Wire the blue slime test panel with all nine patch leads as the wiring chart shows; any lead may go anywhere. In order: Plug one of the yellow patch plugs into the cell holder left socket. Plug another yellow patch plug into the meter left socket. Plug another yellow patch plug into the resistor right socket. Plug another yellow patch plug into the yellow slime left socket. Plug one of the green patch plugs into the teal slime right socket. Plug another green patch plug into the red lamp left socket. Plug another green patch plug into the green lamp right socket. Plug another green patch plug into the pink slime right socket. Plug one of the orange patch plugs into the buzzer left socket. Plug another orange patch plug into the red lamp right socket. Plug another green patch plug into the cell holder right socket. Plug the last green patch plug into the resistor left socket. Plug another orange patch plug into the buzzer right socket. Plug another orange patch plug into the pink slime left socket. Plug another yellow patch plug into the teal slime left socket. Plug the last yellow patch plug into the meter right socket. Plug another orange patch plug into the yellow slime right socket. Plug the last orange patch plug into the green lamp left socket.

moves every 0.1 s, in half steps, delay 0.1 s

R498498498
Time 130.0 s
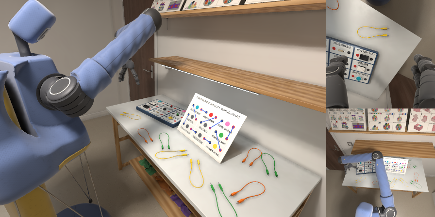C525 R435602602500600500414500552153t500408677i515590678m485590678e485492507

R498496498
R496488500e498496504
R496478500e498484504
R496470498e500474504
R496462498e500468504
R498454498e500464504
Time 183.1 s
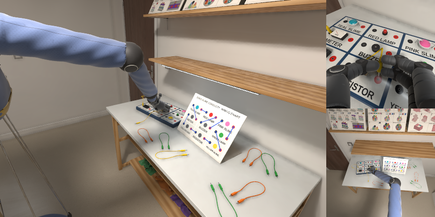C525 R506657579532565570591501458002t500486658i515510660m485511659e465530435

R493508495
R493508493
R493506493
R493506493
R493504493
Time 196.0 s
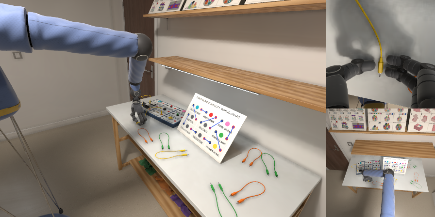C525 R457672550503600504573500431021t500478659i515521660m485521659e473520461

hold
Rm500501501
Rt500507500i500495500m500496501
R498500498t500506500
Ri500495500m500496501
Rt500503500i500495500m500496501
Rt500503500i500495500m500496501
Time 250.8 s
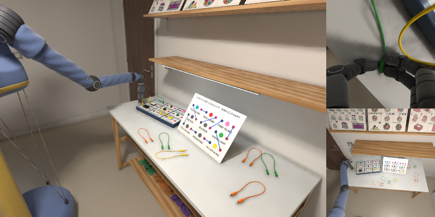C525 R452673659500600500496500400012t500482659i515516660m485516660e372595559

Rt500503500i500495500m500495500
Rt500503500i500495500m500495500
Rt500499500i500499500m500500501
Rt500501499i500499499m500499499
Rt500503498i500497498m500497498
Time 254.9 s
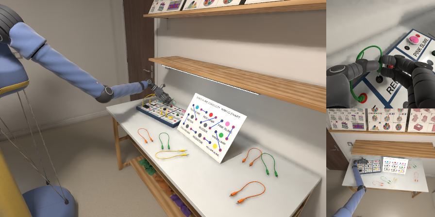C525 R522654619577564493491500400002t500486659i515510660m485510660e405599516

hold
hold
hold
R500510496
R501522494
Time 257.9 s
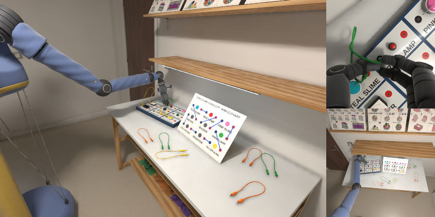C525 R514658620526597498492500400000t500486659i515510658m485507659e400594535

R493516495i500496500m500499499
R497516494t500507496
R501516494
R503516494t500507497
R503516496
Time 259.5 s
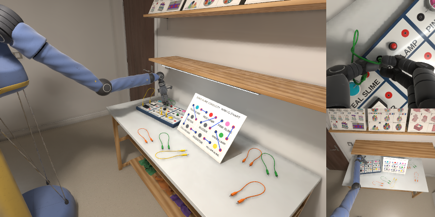C525 R514660620525597498492500400007t500483658i515512657m485513659e399594535

R498490496t500496500
R496484497t500498500i500502501
R488482497
R478470501
R470456500500500498500
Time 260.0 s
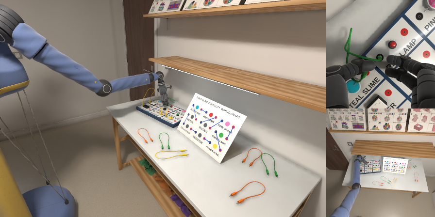C525 R512658620525597498492500400022t500477659i515521660m485521660e398596533

R457442491501500492500t500501500
R443440481500498484500
R434446468501496474500
R428456456502496468500
R430468440502494466500e511536376
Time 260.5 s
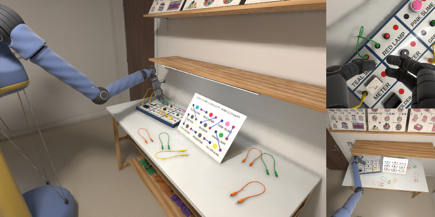C525 R498644615540592500494502400021t500478659i515521660m485521660e397609510

R439478425498488466500e527516370
R451486409492484471500e536504363
R473490392486480482500e528498368
R494488380479476492500
R511486372474472501500
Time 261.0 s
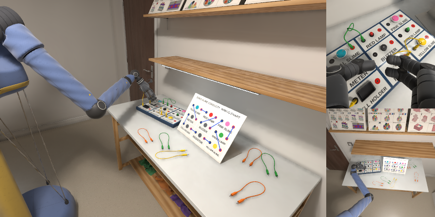C525 R487639592561579503509497400021t500478659i515521660m485521660e404610473

R517486369472470505500
R519486369473472507500
R519488369473472507500
R519488369473470507500
R519488369475470507500
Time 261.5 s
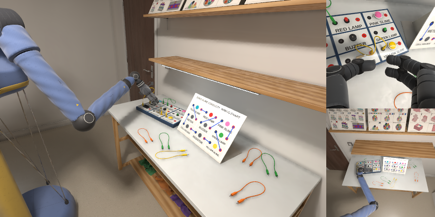C525 R490637561557582501534478408021t500478659i515521660m485521660e393617455

R519488369475470507500
R519488369475470507500
R519488369475470507500
R519488369475470507500
R519486369475470507500
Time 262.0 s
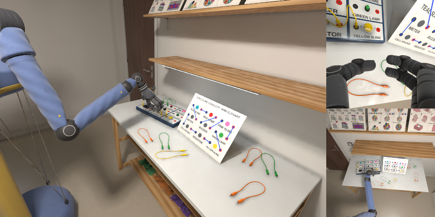C525 R495634523550587498563463432021t500478659i515521660m485521660e371627447

R519488369477470507500
R519490371477468509500
R518494377479468511500
R517504389482468514500
R513522406482470520500
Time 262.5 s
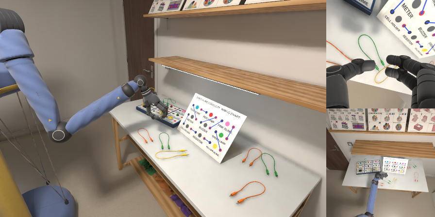C525 R500633489543590496583459461021t500478659i515521660m485521660e362632456

R511540426485470528500
R511554440490470531500
R508564453494470535500
R507566461498470534500
R504558467500474530500
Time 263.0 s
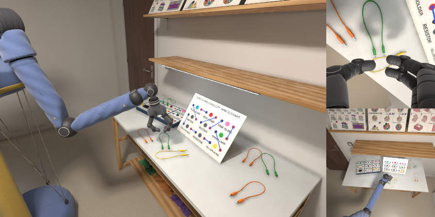C525 R503647472518598497598482491021t500478659i515521660m485521660e371629467

R503546473499478526500
R502530480500484518500
R499518488501492510500
hold
R498496498500500500500
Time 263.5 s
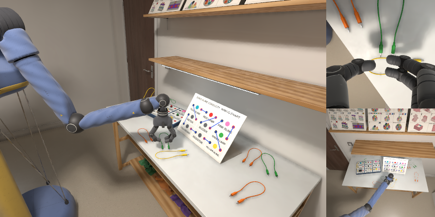C525 R503657467500600500600500506021t500478659i515521660m485521660e377627469

hold
hold
hold
hold
R500500498
hold
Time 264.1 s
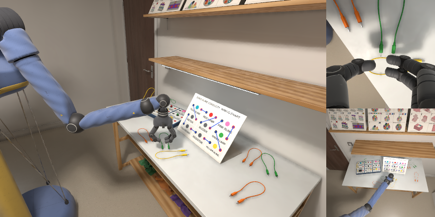C525 R503657467500600500600500506021t500478659i515521660m485521660e377627469

hold
hold
R495510509500498500500
R494528521
R495544529500498500500
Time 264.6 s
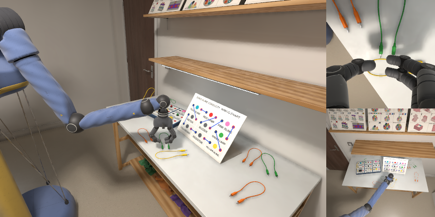C525 R503661469500600500600500507021t500478659i515521660m485521660e376627470

R496550531500498500500
R495542523
R495526509
R496510500502498498500
hold
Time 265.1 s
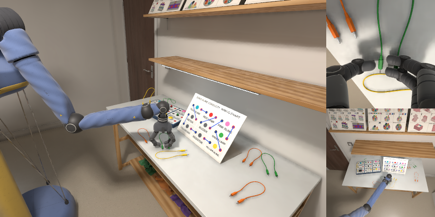C525 R503670474499600499600501508021t500478659i515521660m485521660e374628471

R498496498
hold
hold
R500500500500502500500
R500504500
R494502499
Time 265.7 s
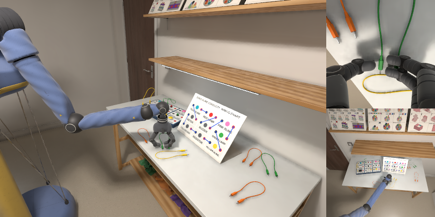C525 R503671474500600500600500508021t500478659i515521660m485521660e374628472

R488500497
R486498498
R488498497
R488500497
R486500498
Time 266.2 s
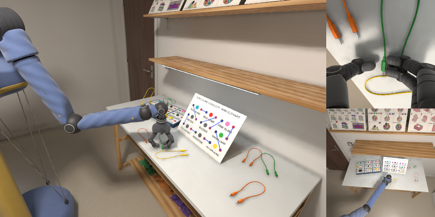C525 R500672474500600500600500508021t500478659i515521660m485521660e371629472

R486498498
R486498498
R488498499
hold
R498496498
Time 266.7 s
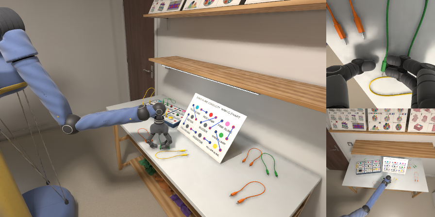C525 R497672474500600500600500508021t500478659i515521660m485521660e369630471

hold
hold
hold
R498500498
R498504498
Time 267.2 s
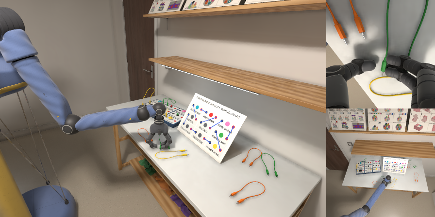C525 R498672474500600500600500508021t500478659i515521660m485521660e369630471

R498506498
R498506500
R498496498
Rt500499500
hold
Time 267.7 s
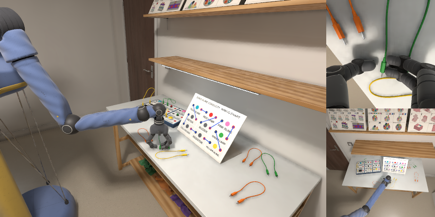C525 R498673474500600500600500508020t500478659i515521660m485521660e369630471

hold
hold
hold
Rt500503500i500496500m500497500
Rt500505500i500495500m500495500
R498496500i500495500
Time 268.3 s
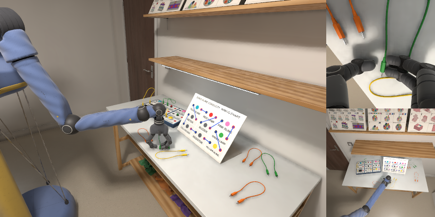C525 R498673474500600500600500508017t500479658i515518660m485519660e369630471

Rt500504500i500495500m500495500
Rt500503500i500495500m500495500
Rt500503500i500495500m500495500
Rt500503500i500495500m500495500
Rt500504500i500495500m500495500
